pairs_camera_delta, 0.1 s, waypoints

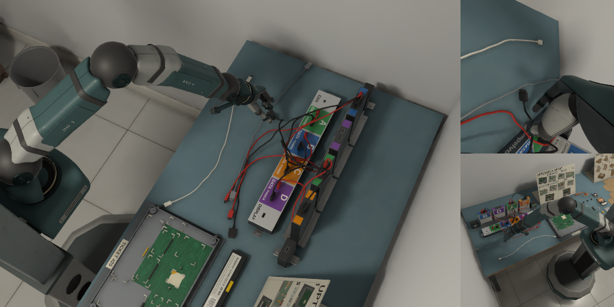R 118 -116 1571, 55 66 51, 25 -71 65, 10, tips 15 29 124, 15 65 125, 6 43 74. Base. Camera 1431, -7 -44 -89

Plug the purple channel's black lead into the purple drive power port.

position x=+2 y=-2 z=+0 rotation rx=+7.0 ry=+4.0 rz=+4.7 grip=+1 thumb thumb_x=+1 thumb_y=+0 thumb_z=+0 index index_x=+0 index_y=-1 index_z=+0 middle middle_x=+0 middle_y=+0 middle_z=+0 | base forward=+1 left=+0 turn_left=+0.0
